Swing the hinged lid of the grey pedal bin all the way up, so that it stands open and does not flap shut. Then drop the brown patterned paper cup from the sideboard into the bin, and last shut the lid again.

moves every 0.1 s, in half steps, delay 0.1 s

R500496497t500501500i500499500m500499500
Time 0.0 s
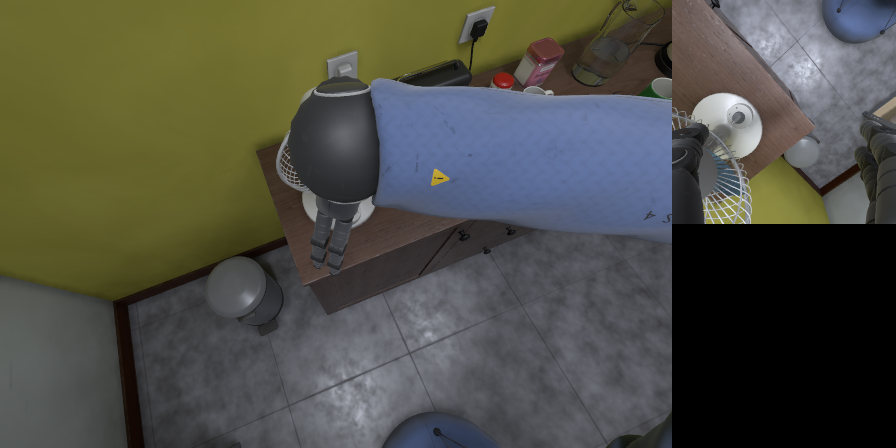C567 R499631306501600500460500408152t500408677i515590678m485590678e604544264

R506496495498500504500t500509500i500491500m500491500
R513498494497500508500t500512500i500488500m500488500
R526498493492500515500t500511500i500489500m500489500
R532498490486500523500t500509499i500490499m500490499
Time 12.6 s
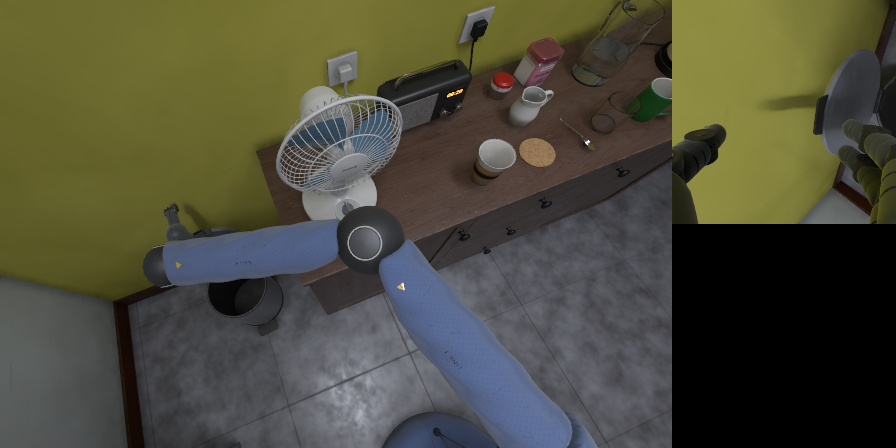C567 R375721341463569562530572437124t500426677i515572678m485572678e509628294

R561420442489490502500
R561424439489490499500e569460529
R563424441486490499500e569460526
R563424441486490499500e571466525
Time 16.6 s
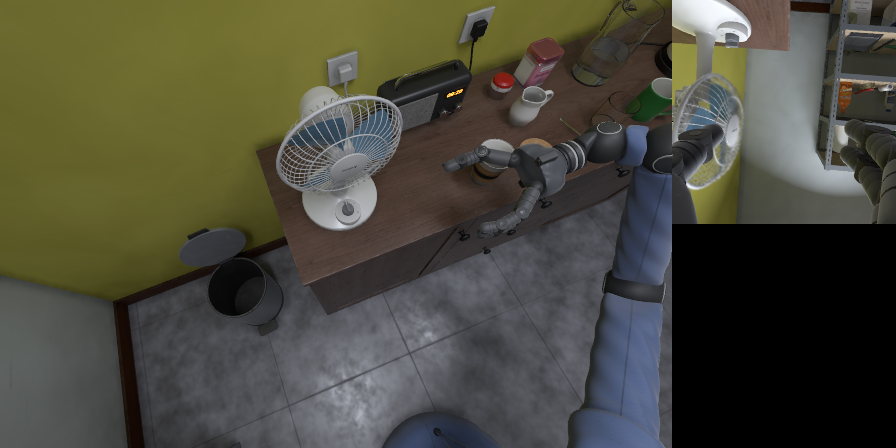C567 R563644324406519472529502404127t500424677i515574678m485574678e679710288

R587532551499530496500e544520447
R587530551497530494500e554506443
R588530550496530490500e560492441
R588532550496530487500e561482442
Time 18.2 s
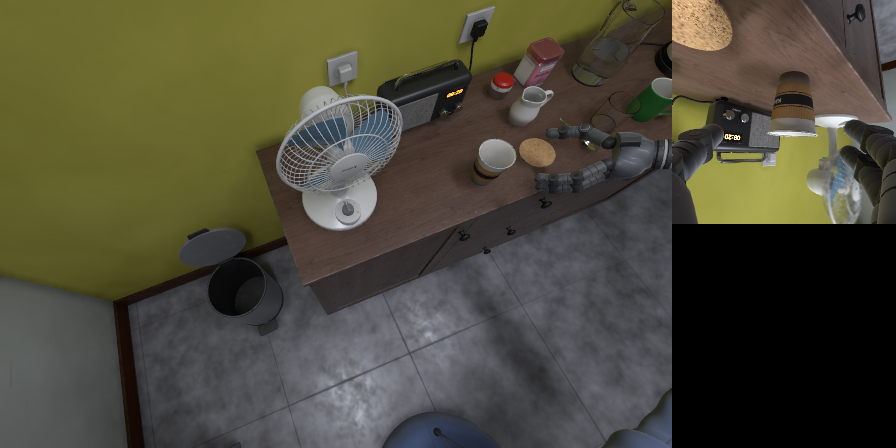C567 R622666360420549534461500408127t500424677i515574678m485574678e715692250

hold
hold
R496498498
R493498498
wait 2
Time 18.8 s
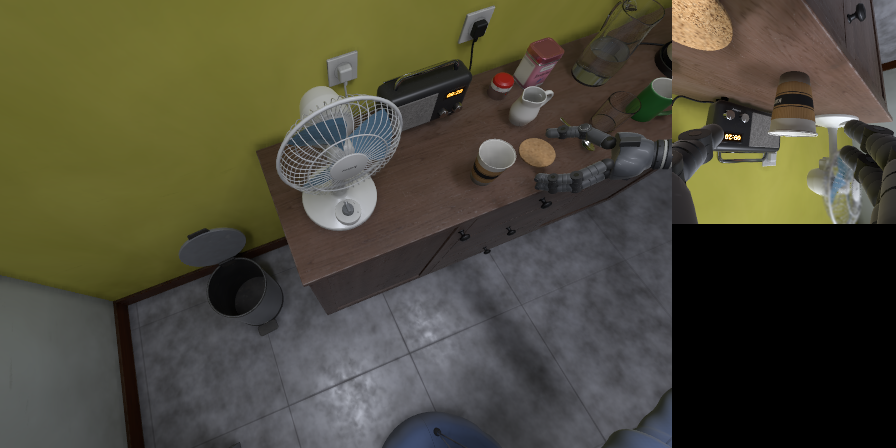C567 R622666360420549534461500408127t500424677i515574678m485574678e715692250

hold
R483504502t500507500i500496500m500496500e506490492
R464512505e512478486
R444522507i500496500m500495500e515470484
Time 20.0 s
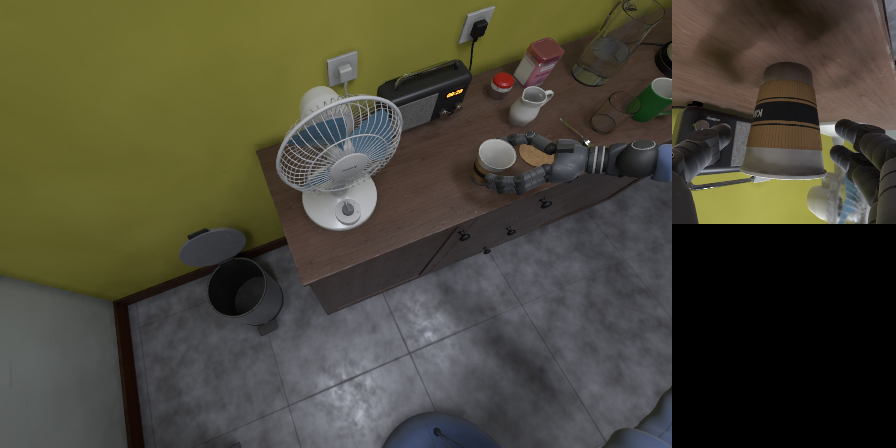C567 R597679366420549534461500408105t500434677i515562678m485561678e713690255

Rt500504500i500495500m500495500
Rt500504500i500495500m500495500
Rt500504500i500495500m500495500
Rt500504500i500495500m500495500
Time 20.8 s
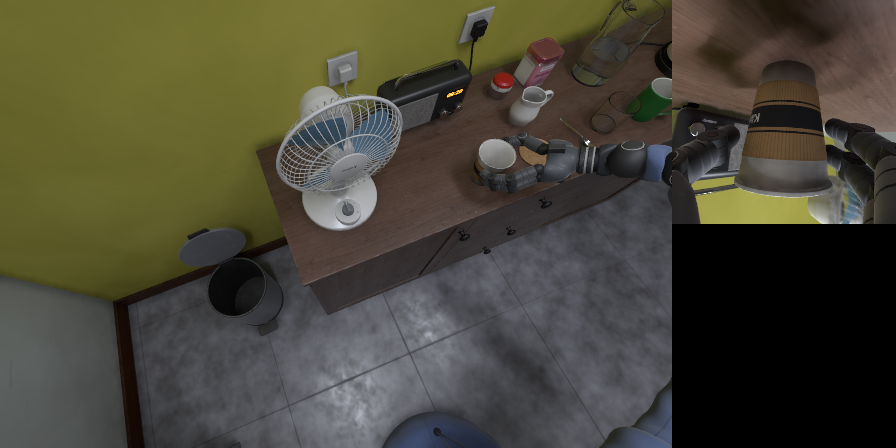C567 R595680366420549534461500408085t500443677i515551678m485550678e713690255

Rt500505500i500495500m500495500
Rt500505500i500495500m500495500
Rt500505500i500495500m500495500
Rt500499500i500495500m500499500
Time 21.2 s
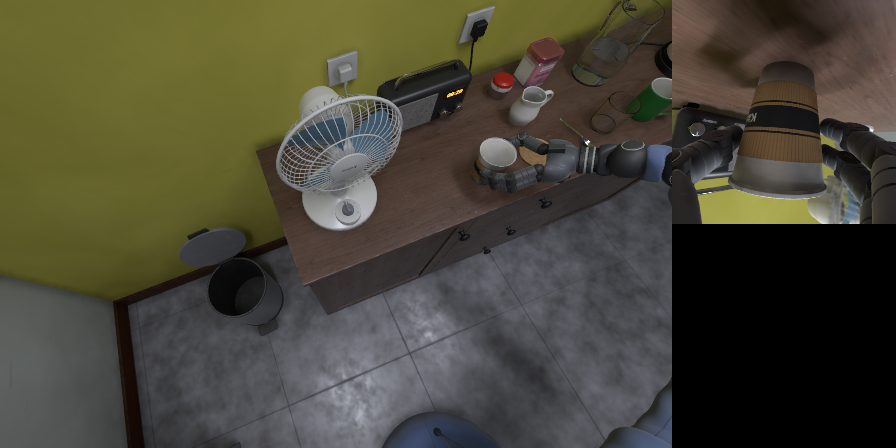C567 R595680366420549534461500408075t500448677i515545678m485545678e713690255

R501498499t500499500i500499500
Rt500504500i500499500m500498500
Rt500506500m500497500
hold
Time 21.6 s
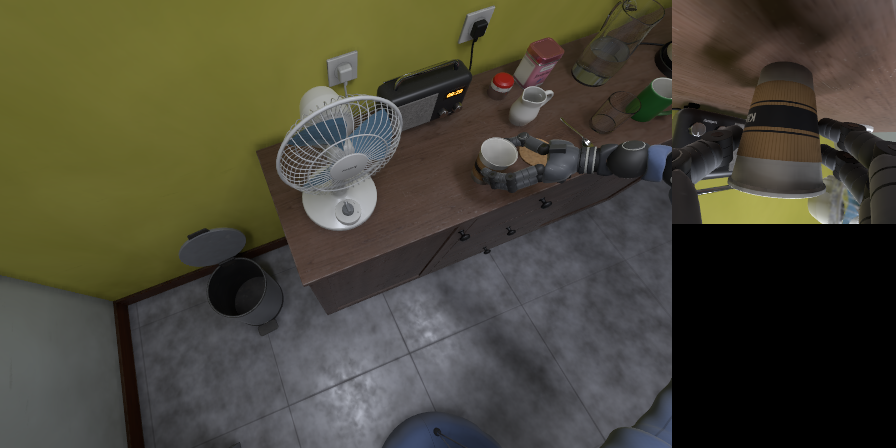C567 R596680366420549534461500408073t500449677i515544678m485545678e713690255

Ri500497500m500496500
R499488499
R499472499500502500500
R499452496
R499436493
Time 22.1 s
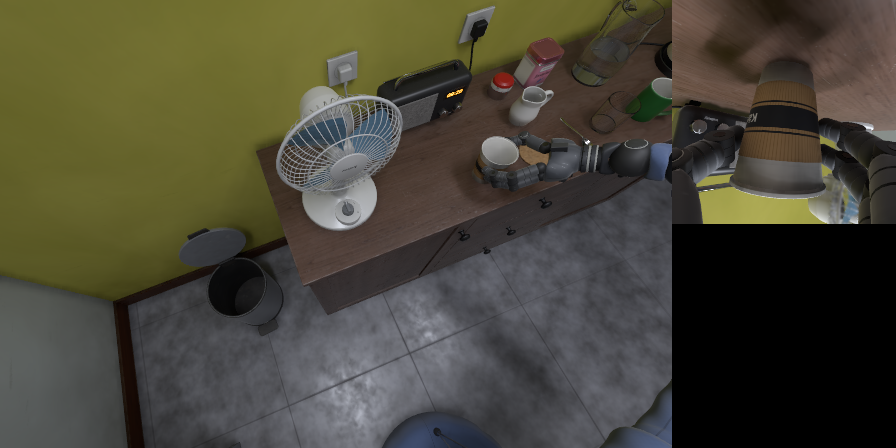C567 R596677366420549535460500408072t500449677i515543678m485544678e713688256

R494426481499496501500e492478521
R486420467498488504500e489484523
R471422453500480508500e496474514
R454434440499472511500e503466506
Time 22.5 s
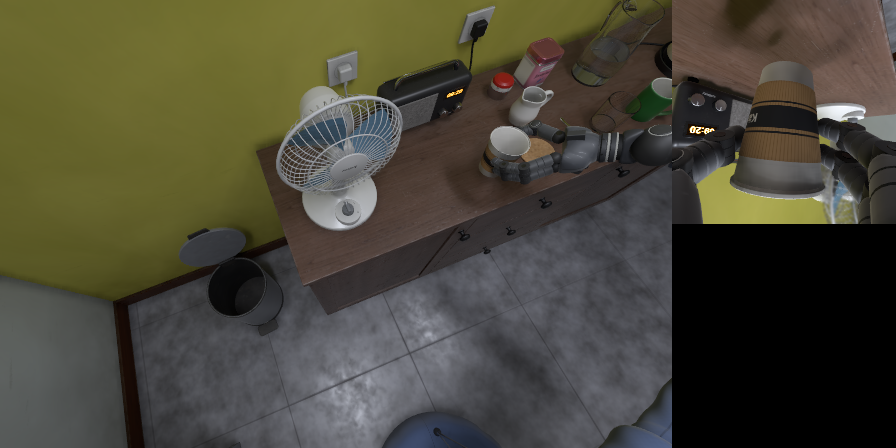C567 R594661361417548530465499406072t500449677i515543678m485543678e712682260

R441448432498466513500
R436460431499462514500
R433470434499460514500
R428472433499462514500e470518541
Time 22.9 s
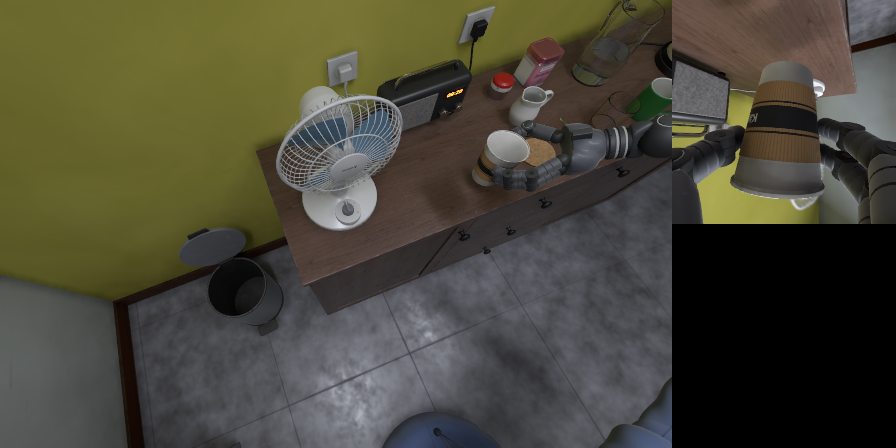C567 R583651349410541512485496401071t500450677i515543678m485543678e711680263

R424472431498462513500t500504499i500497499m500496499e464516546
R421472431497460511500e461506549
R419472431497460511500e459498553
R417472429497462511500e455500557
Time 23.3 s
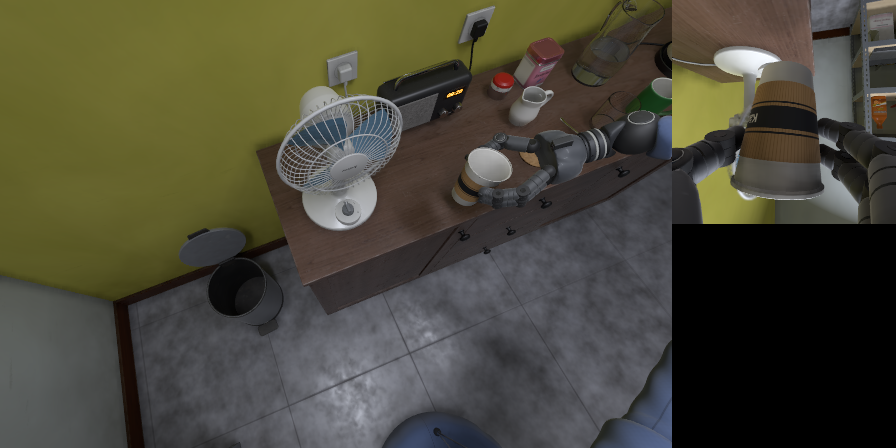C567 R566645332407532482517494402070t500450676i515542678m485543678e701681275

R416472430497464508500e450498555
R414472432497466506500e447488558
R413470433496470504500e446484559
R413466433496472501500e440480559
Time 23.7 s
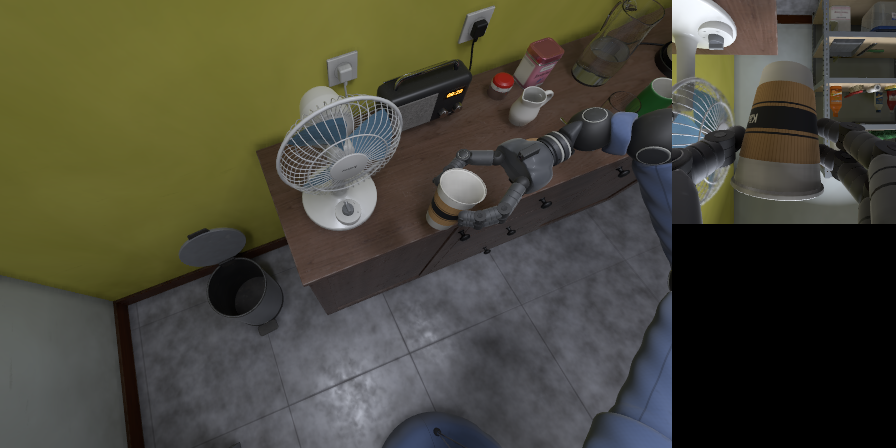C567 R550640318412527460539494408069t500450676i515542678m485542678e693680285

R413464436496476498500e436474560
R413462439496480496500e435466559
R411462440496484493500e432462556
R408462443496488490500e426458553
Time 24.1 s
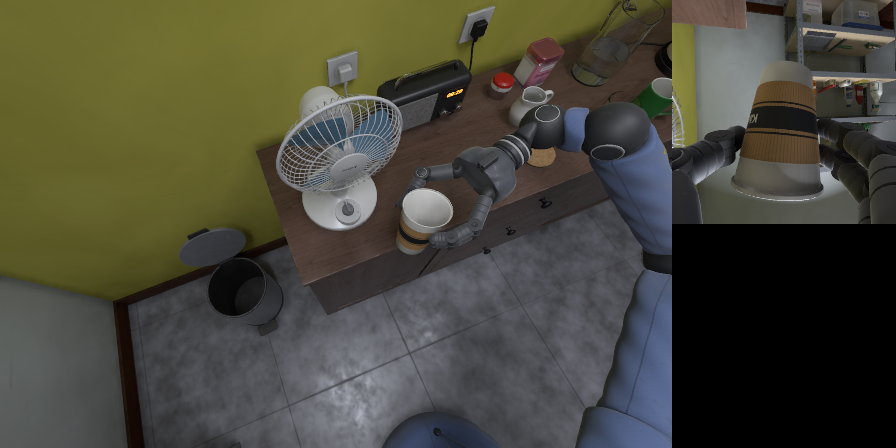C567 R529632303422527443556489418069t500451676i515542678m485542678e674672302

R406462447496494487500e424454553
R405464451499500484500e417452551
R403470455501504483500
R399474459502508482500
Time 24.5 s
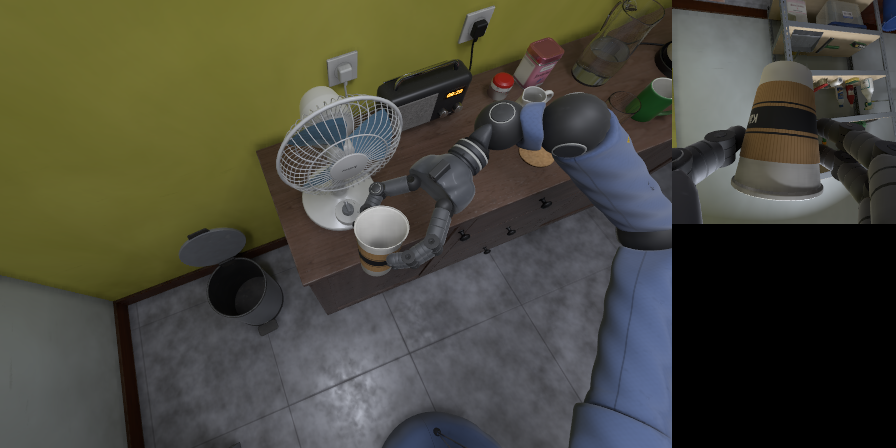C567 R508625292428535440558481421069t500451676i515542678m485542678e655660313

R396482465502514482500
R393490470504520480500
R394500477507524481500
R393510483509528483500
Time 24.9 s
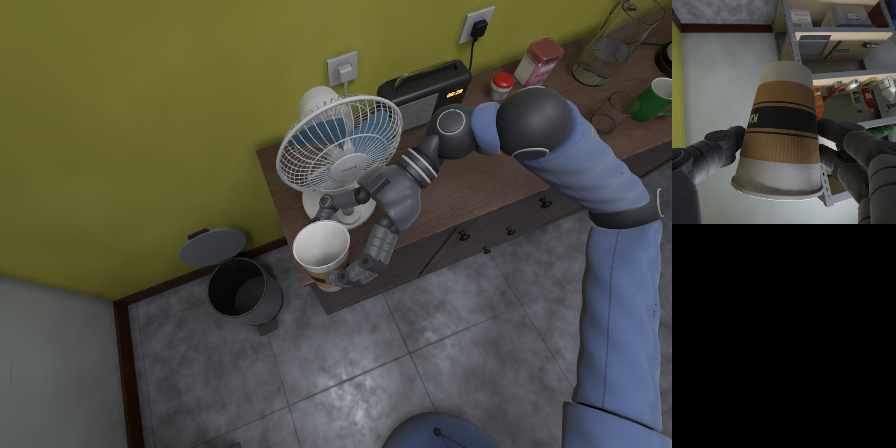C567 R485623286428547448546475415069t500451676i515542678m485542678e633648321

R394520487511530485500
R398528492511532485500e419456511
R400538496511534485500e423456507
R402544499512536489500e425458503
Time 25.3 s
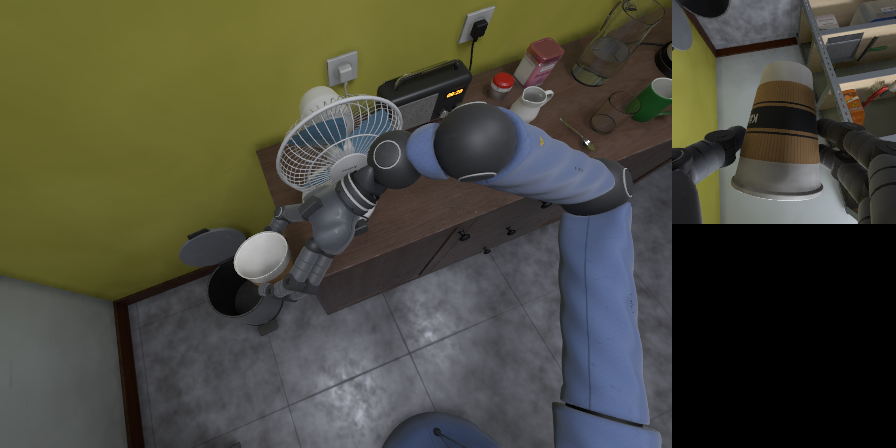C567 R462629285426559467524477406069t500451676i515542678m485542678e613637324

R405552502512538489500e423464502
R411558505512538489500e416470500
R416564508513536491500e415478498
R419570511512536492500e415480496
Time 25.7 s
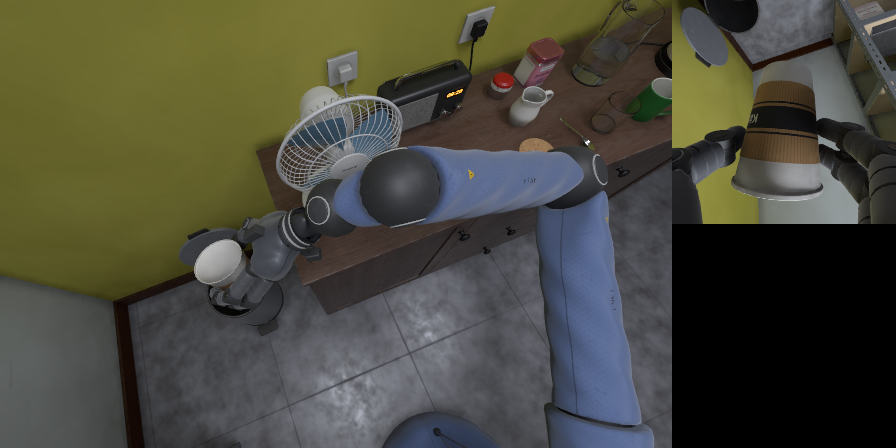C567 R441641286426567492497484401069t500451676i515542678m485542678e594629324

R423576513510538493500e415484493
R428580513512538495500e413486490
R435584515512536495500
R440588517510536496500
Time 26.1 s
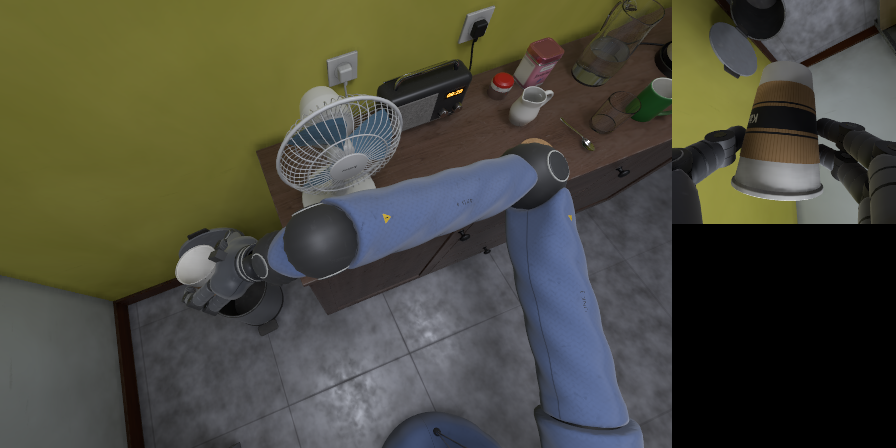C567 R425658289431570516471492405069t500451676i515542678m485542678e574625321

R442594517507534496500e416490481
R447596518507534496500e422468473
R454594520507534499500e418478472
R455596519507532499500e414486470
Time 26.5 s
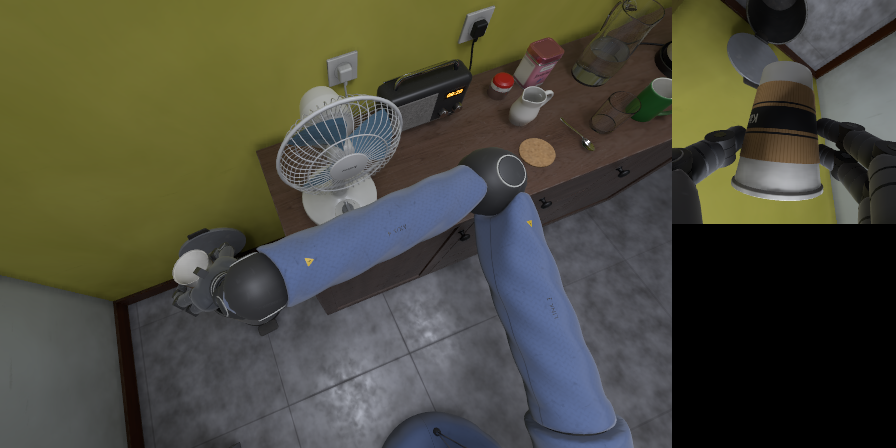C567 R412679294439571535448498415069t500451676i515542678m485542678e555621316

R458600522506532500500e410490466
R461600522506532500500e408500464
R463604522506530500500e409498458
R466604522504530502500e406508455
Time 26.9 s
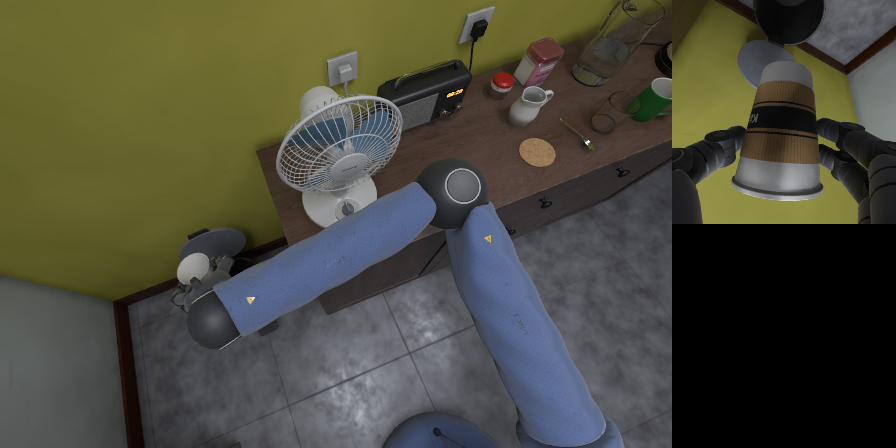C567 R403701299450570551430501429069t500451676i515542678m485542678e535618307

R469602522504530502500e407532460
R469604522503528500500e407554463
R470606524503528500500e413562463
R473606521504528502500e416568460
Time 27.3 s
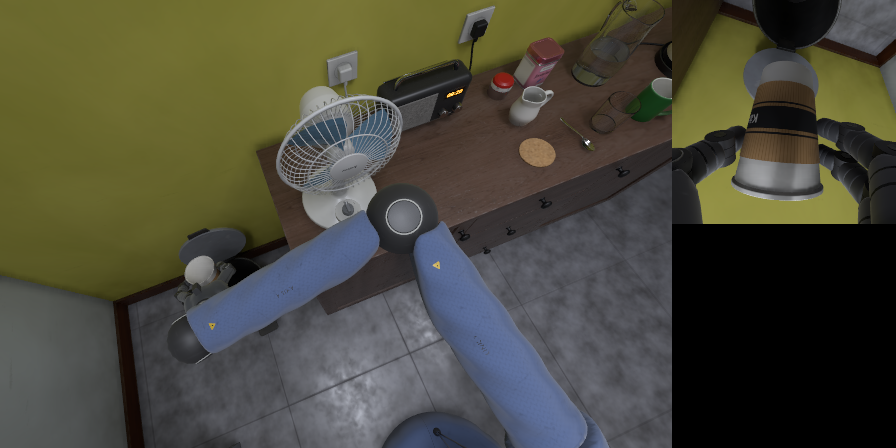C567 R396723304461568562416502445069t500451676i515542678m485542678e515626298

R476606521503528503500e420574459
R476606521503526503500e423578456
R478606523501526501500e426584454
R479608522501524501500e433586453
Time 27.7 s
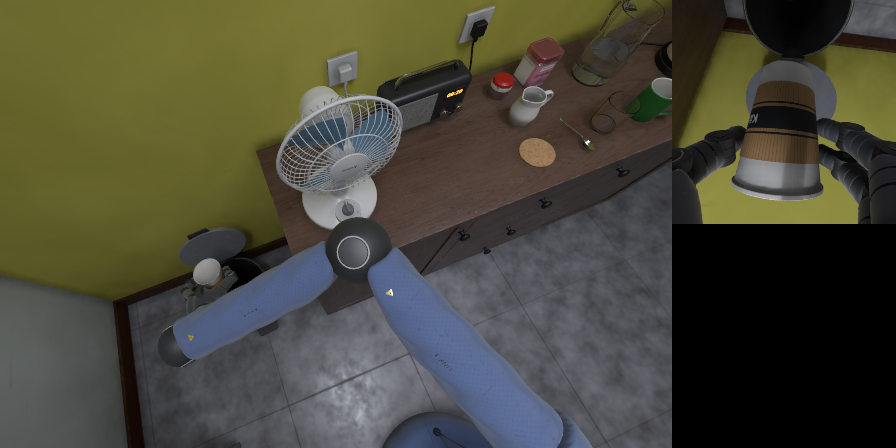C567 R391743308472567569408502461069t500451676i515542678m485542678e503637291

R482608519503524503500
R484608518503522503500
R485608516501520501500
R488610516500518503500e455596444
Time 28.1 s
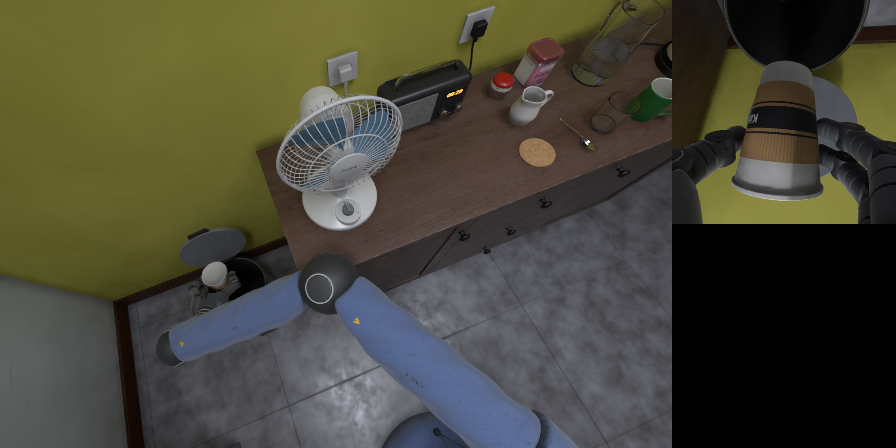C567 R386770312485566574402501480069t500451676i515542678m485542678e486660277

R489608512500516503500e464600449
R492604510501512501500e471602450
R500598508500508500500
R500582506500506500500
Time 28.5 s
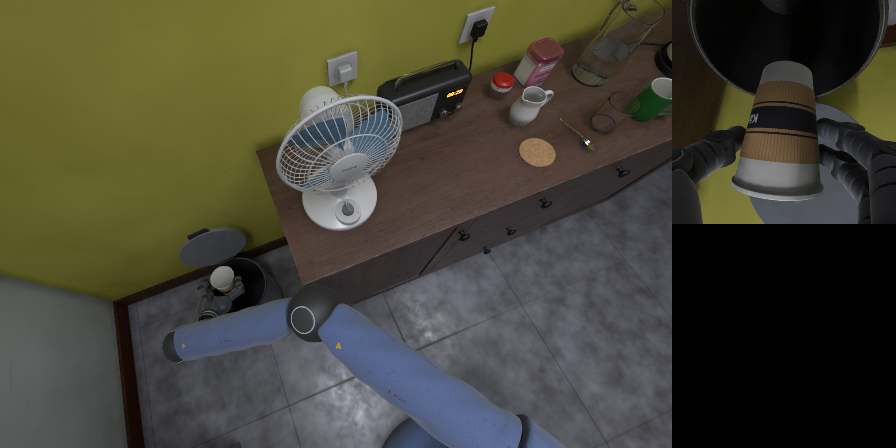C567 R383791314492566575401500490069t500451676i515542678m485542678e481676269

R503568503
R503554500
R504532502
hold
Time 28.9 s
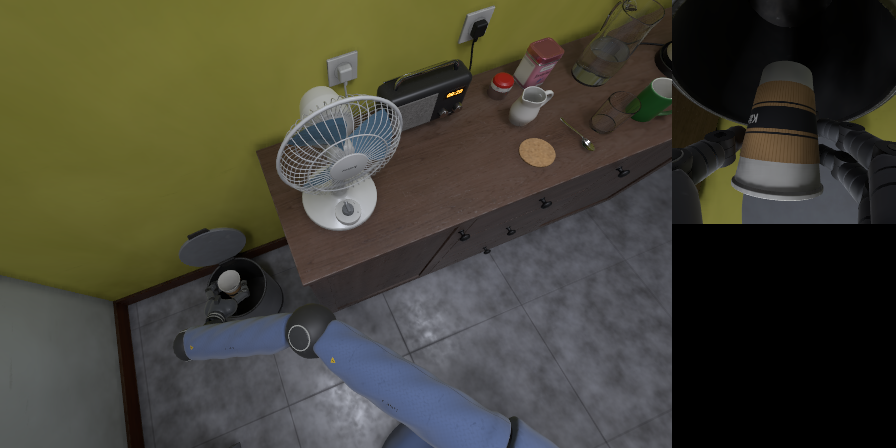C567 R383806315495566575400500493069t500451676i515542678m485542678e478688262

hold
hold
hold
hold
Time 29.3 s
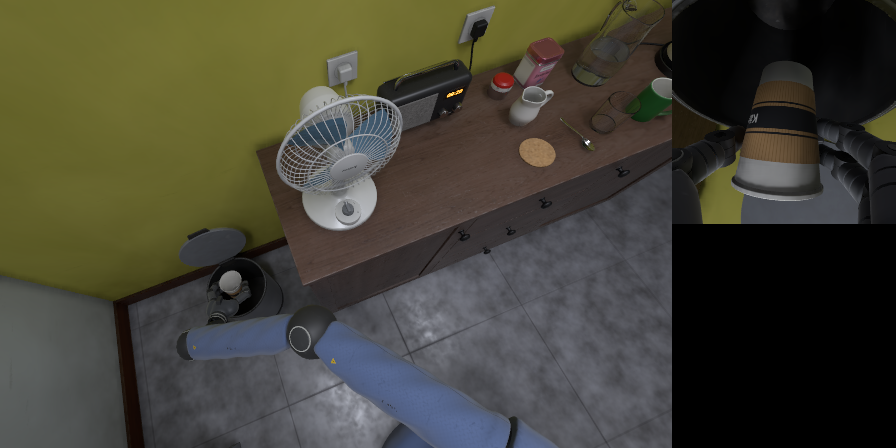C567 R383808315494566575400500492069t500451676i515542678m485542678e478689262

hold
hold
R503496500
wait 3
Rt500502500i500499500m500498500
Rt500499500i500499500m500499500
Rt500498500i500502500m500502500
Rt500497500i500503500m500503500
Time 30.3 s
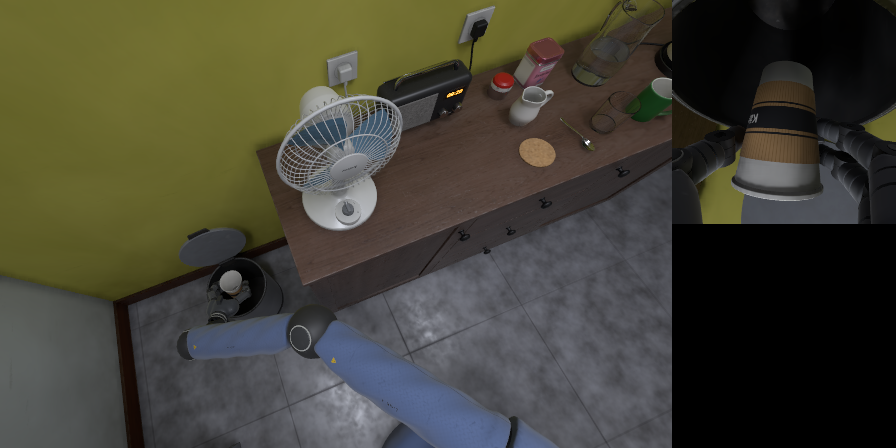C567 R384808315494566575400500492070t500450676i515542678m485542678e479689262

Rt500496500i500505500m500505500
Rt500493500i500511500m500511500
Rt500485500i500518500m500518500
Ri500516500m500516500
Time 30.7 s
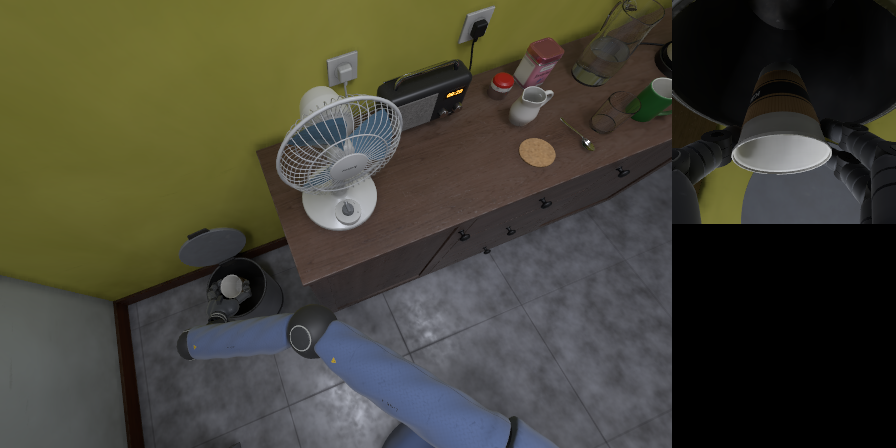C567 R384808315494566575400500492083t500444676i515549678m485550678e479689262

Rt500492500
Rt500499500
hold
hold
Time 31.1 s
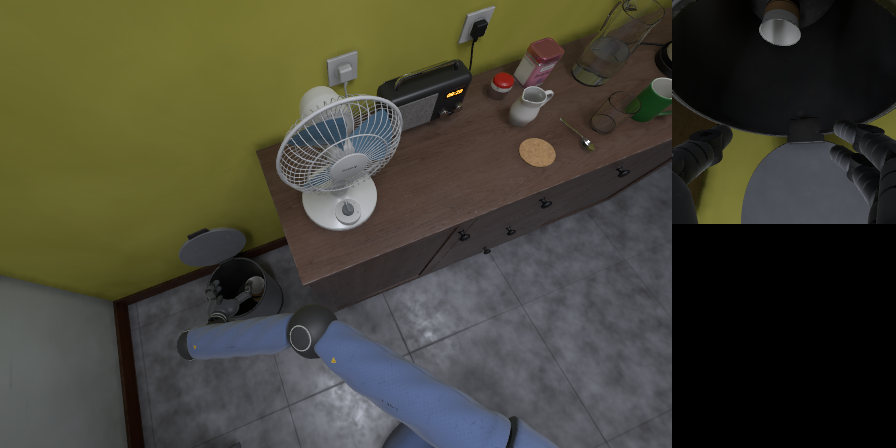C567 R384808315494566575400500492106t500434676i515562678m485563678e479689262

hold
hold
hold
hold
R501478499500498497500t500511500i500491500m500491500
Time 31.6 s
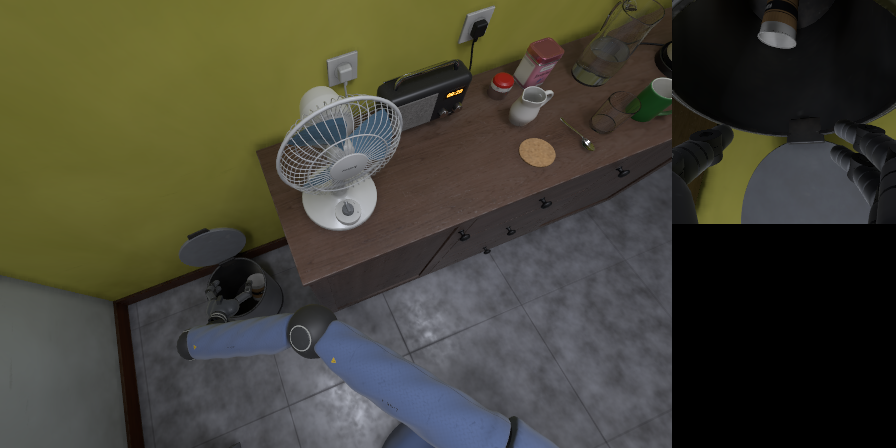C567 R384808315494566575400500492105t500435676i515563678m485563678e479689262

R500460500502494493500t500515500i500488500m500488500
R497442503502486487500i500488500m500488500
R498434504504480480500i500488500m500488500e498452510
R497430511505476476500i500488500m500488500
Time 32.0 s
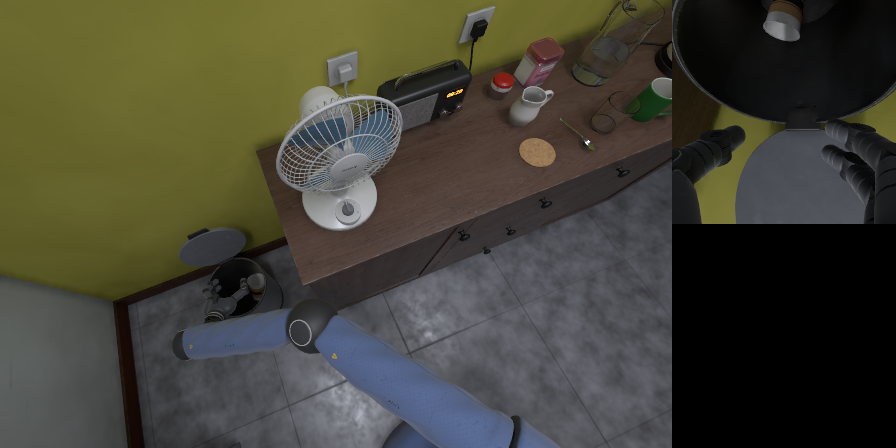C567 R383798316493565576402509483079t500449676i515550678m485550678e479680266

R495438510506474473500t500503500i500489500m500488500
R495448512506474473500t500511500i500495500m500495500
R492452512506476473500t500506500i500500501m500500501
R492454512506476473500t500503500i500497500m500498500
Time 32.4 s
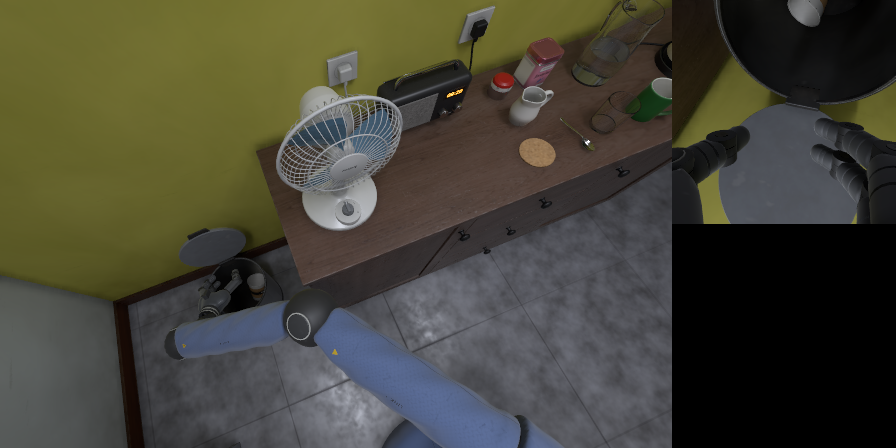C567 R382788318491564576409526467063t500455676i515541678m485541678e480672268

R492456512506474473500t500502500i500497500
R492454515504472475500i500498499m500498499
R493450519504472475500t500504500i500498500m500497500
R493446522504472478500t500501500i500499500m500499500e520474528
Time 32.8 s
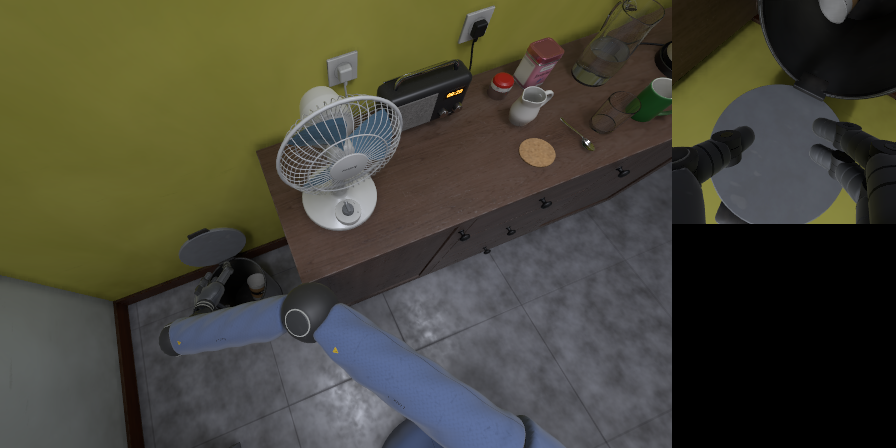C567 R380779322488563576425544451059t500458676i515539678m485539678e480664269

R492442524501470480500t500503500i500497500m500497500e534476544
R492440526500468479500t500501500i500500501m500501500e540476547
R490436528500468479500i500501500m500501500
R490440528500470479500i500501500m500501500
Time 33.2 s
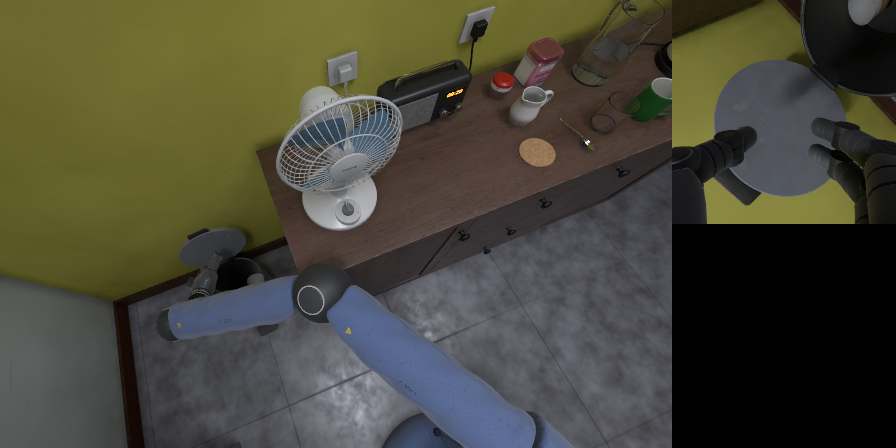C567 R377765328480566573449557435056t500460676i515538678m485538678e489654280

R489440529501470480500e531478531
R491444529501468480500e531484534
R491446532501468480500
R489448529503468479500
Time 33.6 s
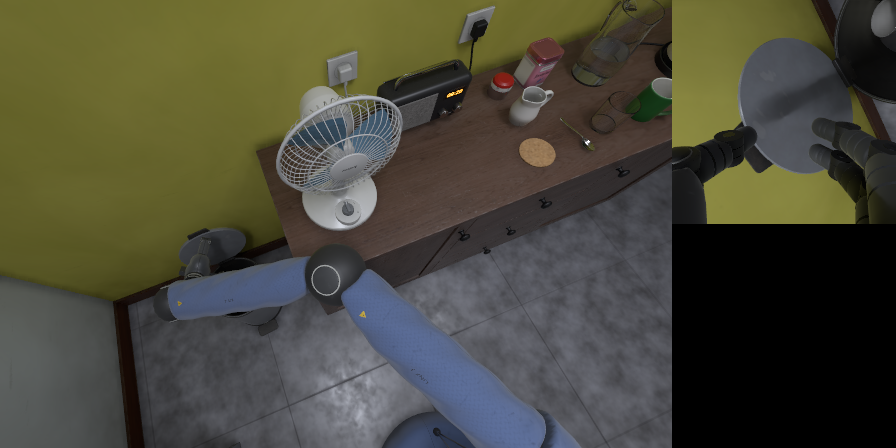C567 R374754335474569568475563427056t500460676i515538678m485538678e495647286

R489452529503470479500
R489462529503470479500e516494512
R488468532503470479500e511506512
R488482532503470479500
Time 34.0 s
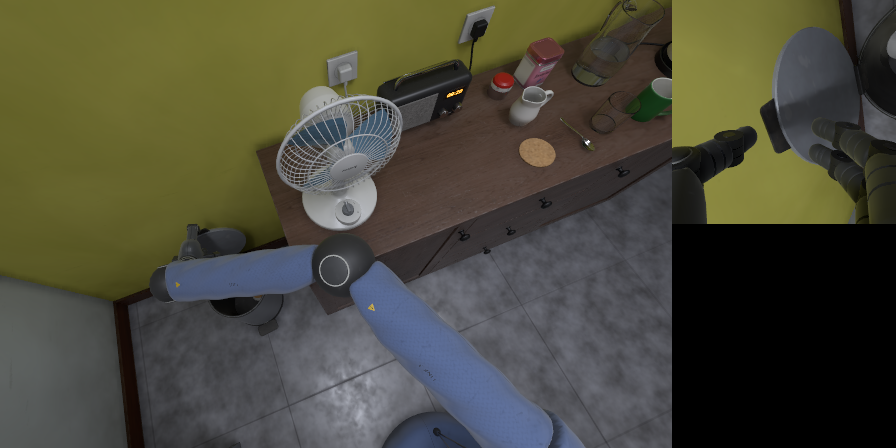C567 R372746342471572563502566425056t500460676i515538678m485538678e498642288

R487494530503470479500
R487516525502472482500e492528497
R490536519504478486500e492550500
R495548512502486490500
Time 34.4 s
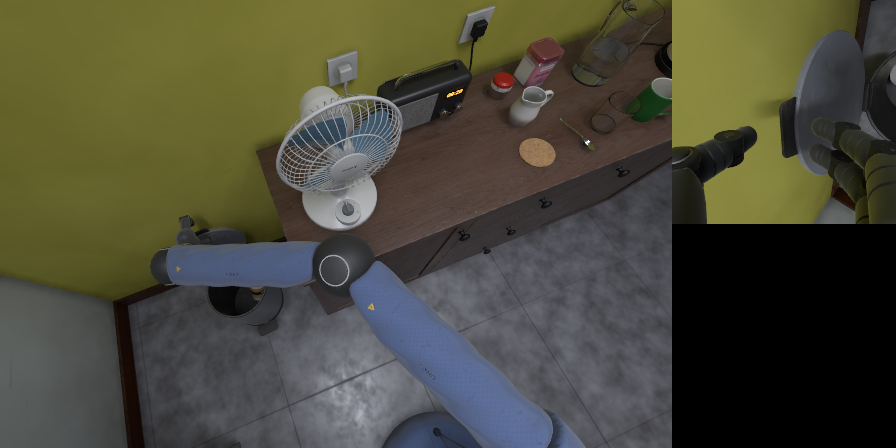C567 R369749347470576558525565428056t500460676i515538678m485538678e498643288

R500544503503492494500
R508522482503496497500
R518504463503498500500
R524490449506500500500
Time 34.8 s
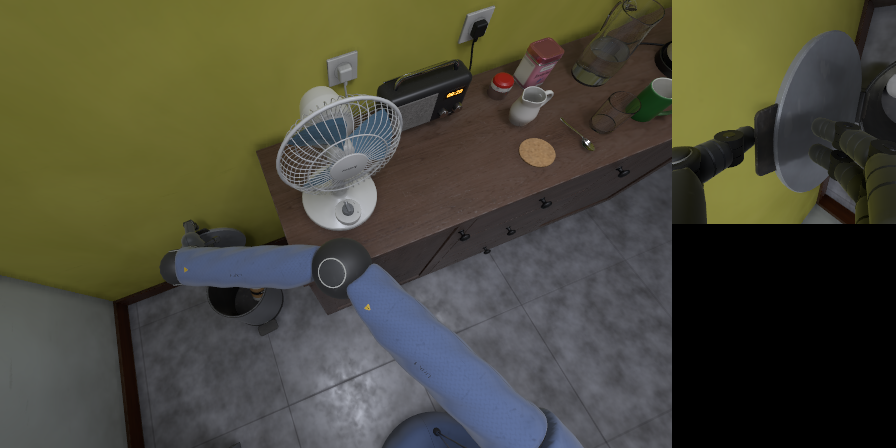C567 R370756345469576558531565431056t500460676i515538678m485538678e498649289

R530494438
R535498423506500497500
R541504412506502497500
R545514403507502499500e493498495
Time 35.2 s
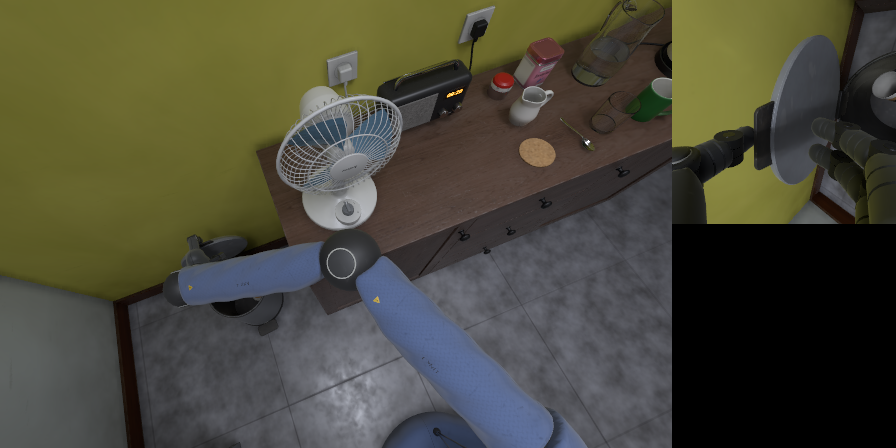C567 R377756329470573561532568434056t500460676i515538678m485538678e501645291

R545526403507504499500e485504486
R543536407506504497500
R540544413506504497500
R535560423507506499500
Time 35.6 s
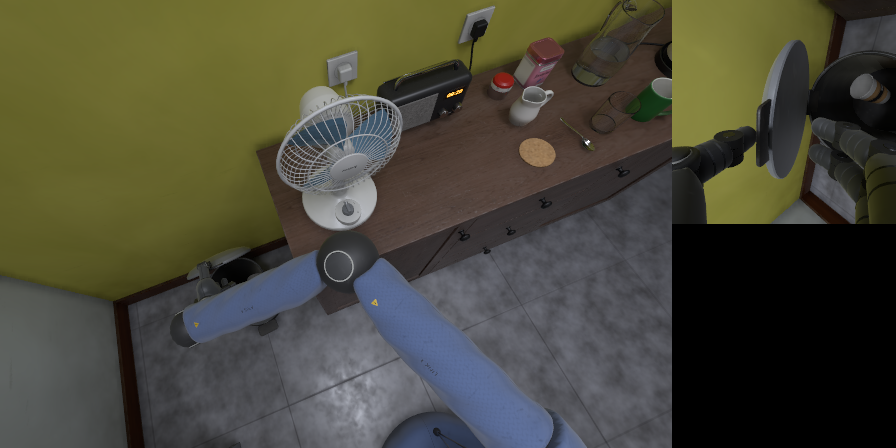C567 R387764310471570565531571437056t500460676i515538678m485538678e499646289

R532576434506506500500
R527588443506506500500e461562465
R524592452504506502500e462564464
R518596457506506503500
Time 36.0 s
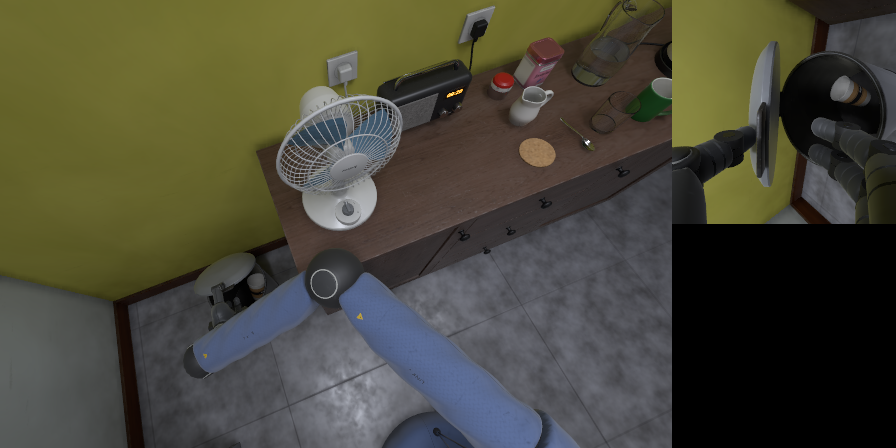C567 R393782297473567569527574439056t500460676i515538678m485538678e491658282

R519594467506506503500
R513578472503504503500
R511562479503504503500
R508550482
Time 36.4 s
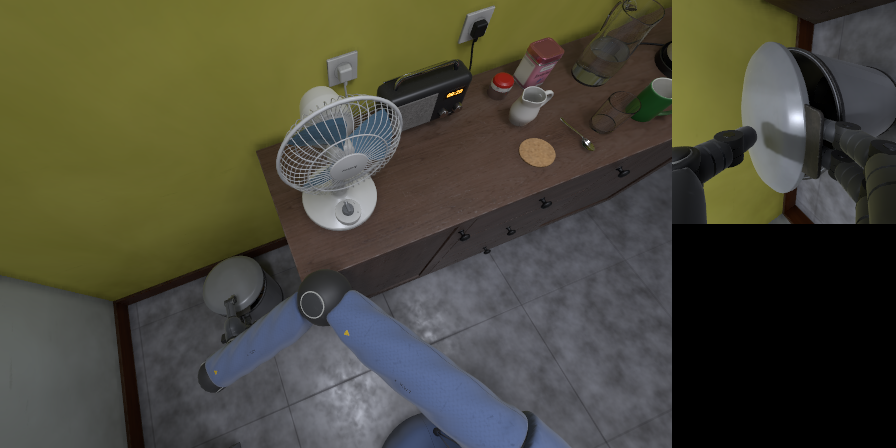C567 R396799292474565572524576440056t500460676i515538678m485539678e487669278

R508544485503502503500e488540478
R505532493e492526485
R503524494
R501516499
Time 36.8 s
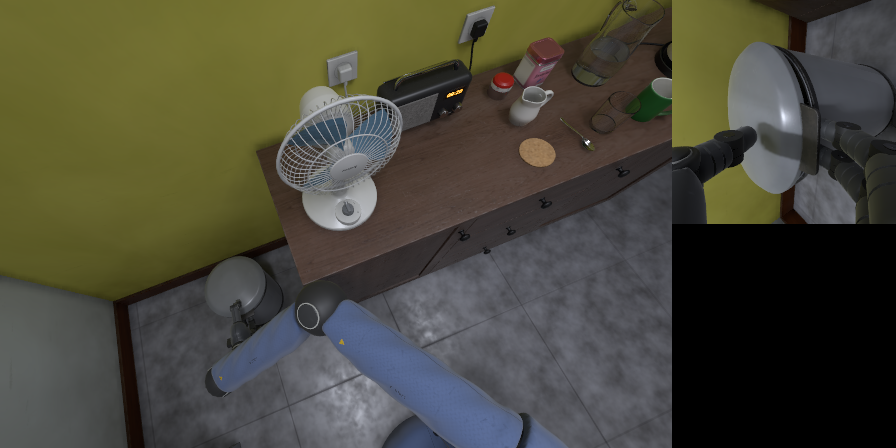C567 R397809290474563573522578441056t500460676i515539678m485539678e484678273

R500506500499500501500
R500504500
R501504499m500499500
R501504499501500501500
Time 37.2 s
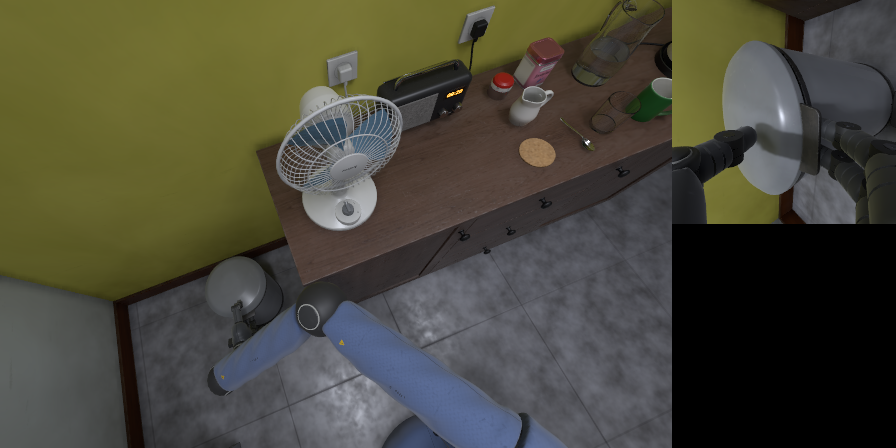C567 R397811290474564573521577440057t500460676i515539678m485539678e484679273

R501502499
R501500499
hold
hold
R506496486t500492500i500509500m500509500
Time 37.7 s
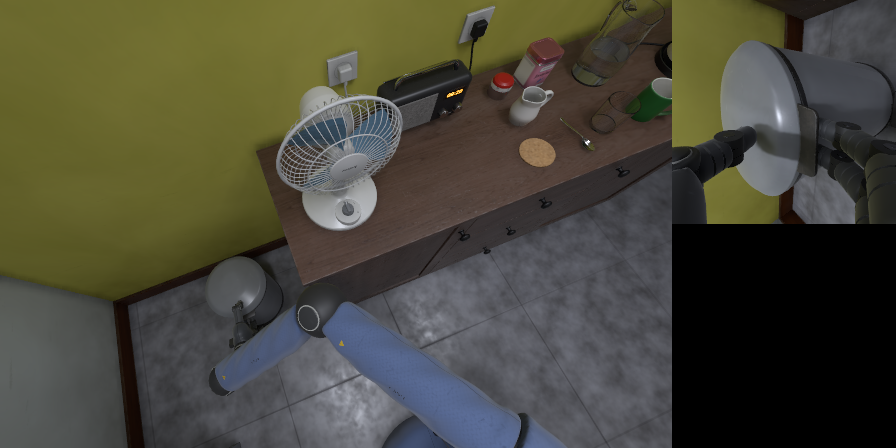C567 R397812290474563573521578441056t500460676i515539678m485538678e484680273

R513496470t500483500i500517500m500517500
R522492450499500499500t500476500i500524500m500525500
R529484442497502497500t500475500i500527500m500527500
R527460446493502495500t500472500i500528500m500526500
